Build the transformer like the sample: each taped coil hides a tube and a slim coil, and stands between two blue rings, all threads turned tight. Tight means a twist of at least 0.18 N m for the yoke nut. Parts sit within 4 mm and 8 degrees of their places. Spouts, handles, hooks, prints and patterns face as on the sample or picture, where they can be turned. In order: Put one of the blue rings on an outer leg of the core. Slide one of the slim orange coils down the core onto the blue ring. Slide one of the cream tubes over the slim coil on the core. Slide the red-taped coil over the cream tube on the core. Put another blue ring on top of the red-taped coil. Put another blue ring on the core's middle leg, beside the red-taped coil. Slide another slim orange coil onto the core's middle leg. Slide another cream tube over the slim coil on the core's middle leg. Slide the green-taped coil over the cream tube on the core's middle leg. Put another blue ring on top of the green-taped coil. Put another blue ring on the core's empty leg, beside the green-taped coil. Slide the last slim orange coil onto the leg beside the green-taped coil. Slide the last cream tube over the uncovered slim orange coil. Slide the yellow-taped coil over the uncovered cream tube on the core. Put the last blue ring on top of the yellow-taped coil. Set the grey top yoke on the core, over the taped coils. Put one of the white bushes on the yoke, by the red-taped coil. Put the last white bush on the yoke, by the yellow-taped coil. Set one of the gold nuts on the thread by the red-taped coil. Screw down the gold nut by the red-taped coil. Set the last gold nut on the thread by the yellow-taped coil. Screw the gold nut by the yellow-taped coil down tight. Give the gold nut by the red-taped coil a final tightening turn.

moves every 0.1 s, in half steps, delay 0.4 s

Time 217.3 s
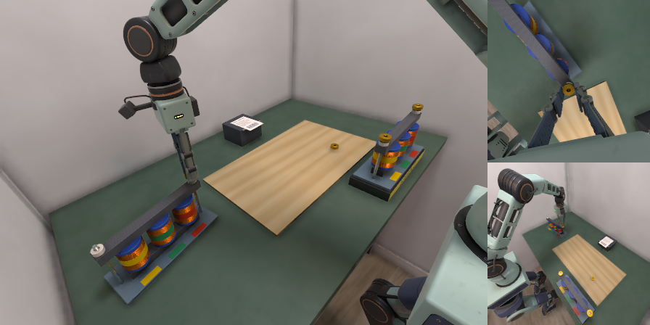C535 R458579360500600500459500591027e535476339

R496500500500604500500
R496500502500604500500
R496500502502602500500
R496500502502602500500
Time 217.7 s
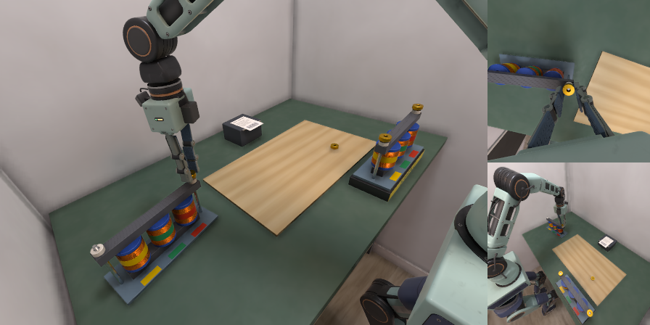C535 R458579360500600500535500594026e533475334

R496500502502602500500
R496500502502602500500
R498500502502602500500
R498500502502604500500
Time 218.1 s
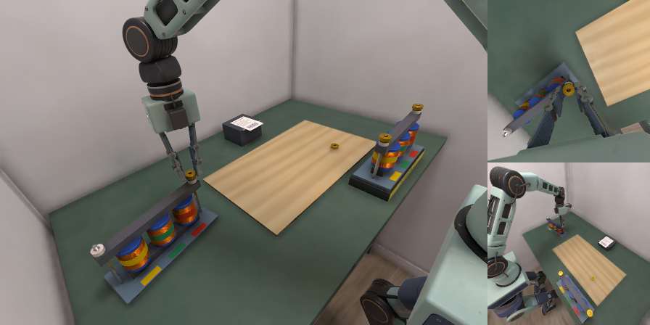C535 R458579360501600500591500542026e531474329

R498500502502604500500
R498500502502602500500
R498500502500604500500
R498500502500602500500
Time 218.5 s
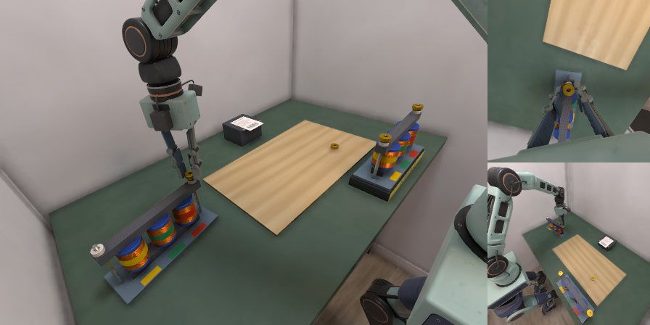C535 R457579360500600500594500465026e528473323

R498500502502596500514
R498500502502560500500
hold
R502502500500502500500
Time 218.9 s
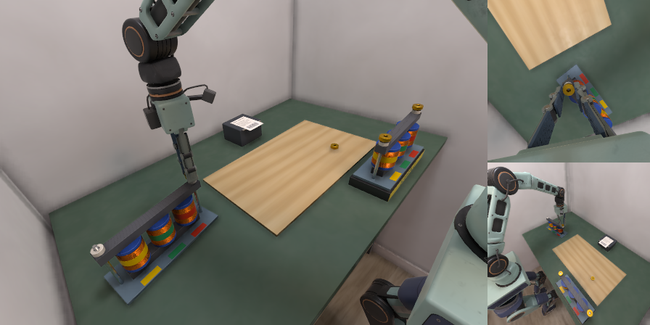C535 R457579360500600499541499409026e525474318

hold
hold
hold
hold
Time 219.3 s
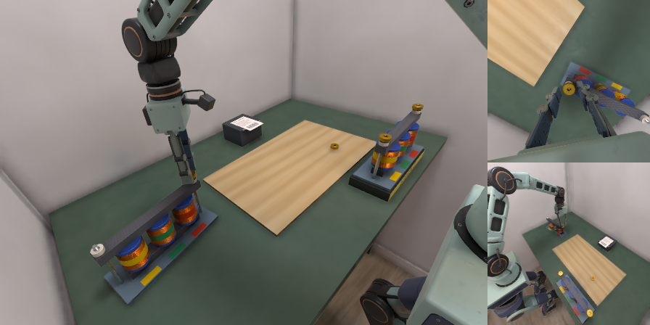C535 R457579360500600500506500400041e523475315

R500500500500492500500
R500500500500456500500
R500500500500418500500
R500500502500402500500
R500500500500398500500
R500500500500398500500
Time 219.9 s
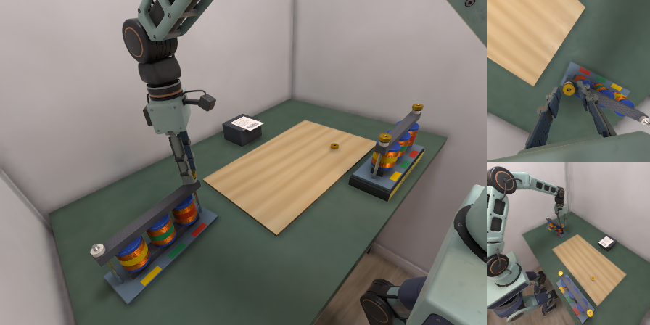C535 R457580360500600500509500400041e524475315

R500500500500398500500e516498530
R500500500500398500500
R500500500498396500500
R500500498498398500500
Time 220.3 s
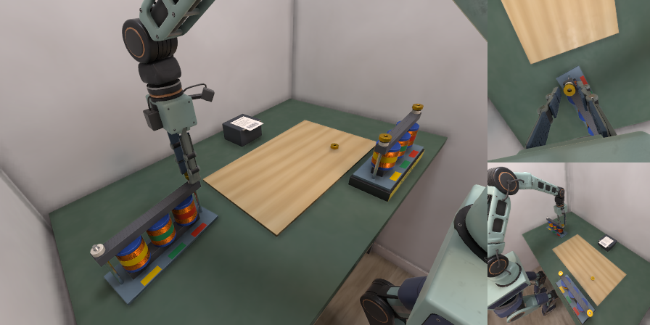C535 R457580360500600500570500429041e526474319

R500500500500398500500
R500500500500398500500
R500500500500398500500
R500500500500396500500
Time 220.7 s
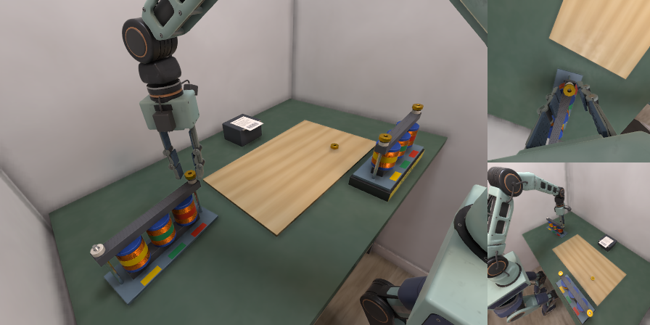C535 R457579360500600500600500499041e529474325

R500500500500398500500
R500500500500398500500
R500500500500398500500
R500500500500396500500
